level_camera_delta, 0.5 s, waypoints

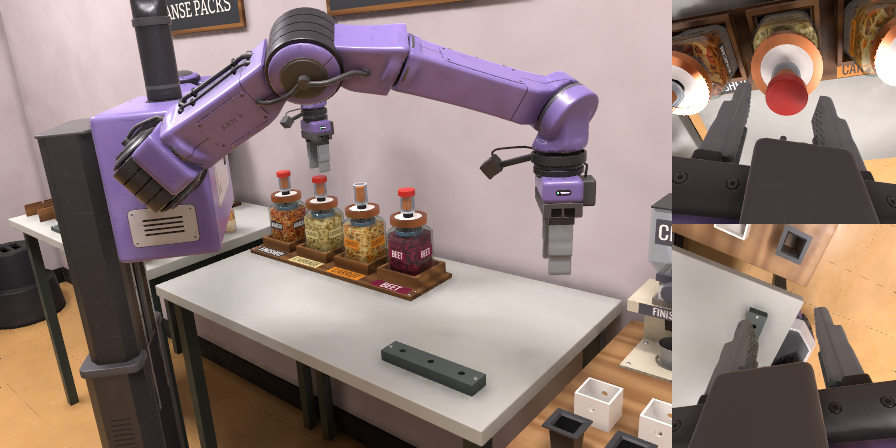R 281 330 791, 0 100 0, -19 0 -98, 51. L -75 341 1597, 0 100 0, 43 0 -90, 55. Base. Camera 593, -3 30 95, 100 9 0

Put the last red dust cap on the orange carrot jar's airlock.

R500500500 L571541542500394500506 B500500500
